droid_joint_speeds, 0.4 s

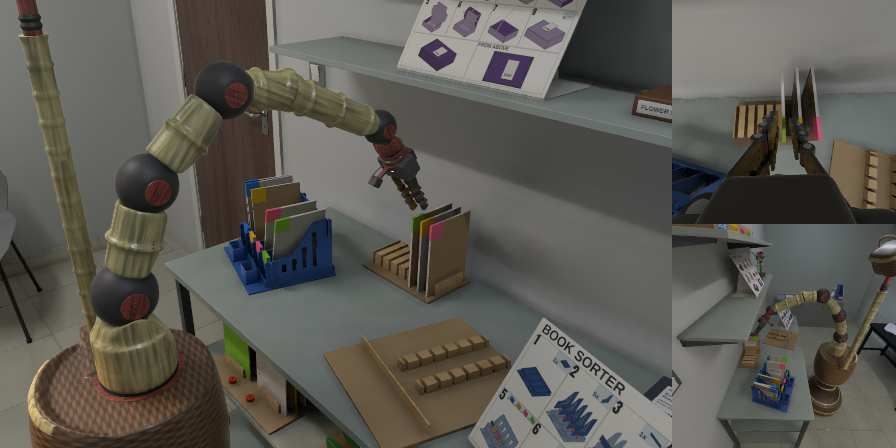R joints -10 20 18 78 3 31 -5, 810 143 273, 53 12 -84, 22 -97 1, 17. Torso joints 122. Base. Camera -27 -1064 917, 40 81 -44, 90 -44 -1

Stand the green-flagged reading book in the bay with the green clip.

[0.00, 0.02, 0.04, 0.03, 0.03, -0.08, 0.00, 0.87, 0.000, 0.000, 0.000, 0.000]
